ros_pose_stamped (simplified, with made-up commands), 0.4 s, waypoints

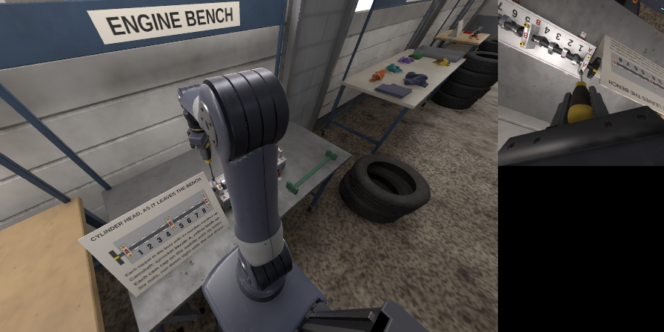R 468 -77 326, 0 0 -100, -67 74 0, 31. Base. Head -40 48. Camera 1 102 778, 51 -43 -74, -65 -76 0
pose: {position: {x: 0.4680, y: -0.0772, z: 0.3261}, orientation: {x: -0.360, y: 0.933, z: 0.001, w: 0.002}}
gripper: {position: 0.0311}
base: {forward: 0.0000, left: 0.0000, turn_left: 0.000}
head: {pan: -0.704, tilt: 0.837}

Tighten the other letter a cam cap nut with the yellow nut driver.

pose: {position: {x: 0.4679, y: -0.0773, z: 0.3257}, orientation: {x: -0.356, y: 0.935, z: 0.001, w: 0.002}}
gripper: {position: 0.0501}
base: {forward: 0.0000, left: 0.0002, turn_left: 0.000}
head: {pan: -0.701, tilt: 0.837}
